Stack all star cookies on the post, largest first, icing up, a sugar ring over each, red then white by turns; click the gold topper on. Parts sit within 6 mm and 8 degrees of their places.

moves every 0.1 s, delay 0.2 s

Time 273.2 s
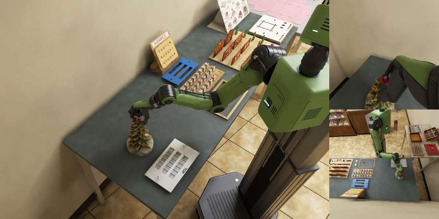C549 R473739435475590465418500558013t517526606i518564608m506544569r490542560e569728459

Rt500496500i500504500
Rt499496500i499507500m500500501r500500501
Rt500499500i499505499m500500503r500499503
R500497500t500501500m500500504r500499504e500497500
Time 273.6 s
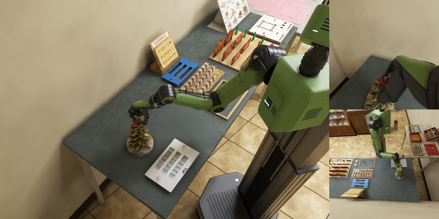C549 R473738435475590465419500558018t517522606i517567608m506544569r490542560e569728459

R501489500m500500504r500499504e500489500
R501481500e500482500
R500478500r500500502e500479500
R500481500m500500501e501479500
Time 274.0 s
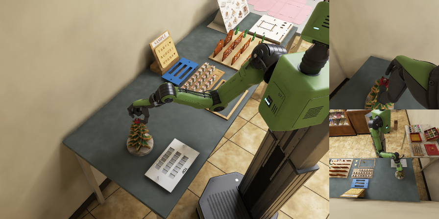C549 R473734435475590465419500558020t517522606i517572607m506544573r490540565e569724459

R500488500e501486500
hold
hold
R504492504500501503500t499496500i499503500
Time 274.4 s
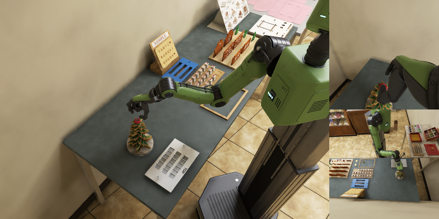C549 R473728435475590465419500558020t517522606i517572607m506544574r490540566e569718459

R510483510500502507500t499493501i499507500
R519480519500502511500i499506500
R526483527501502514500
R531498533504498514500t500499500
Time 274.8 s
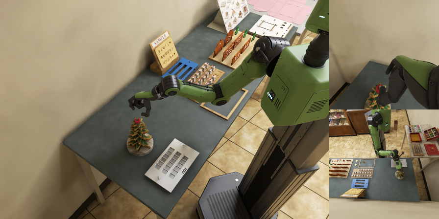C549 R476724438468588466420495560027t516518607i516576608m506544574r490540566e571719462

R533513537506494512500
R533525536507490508500
R531530533507486503500
R530534530506484499500
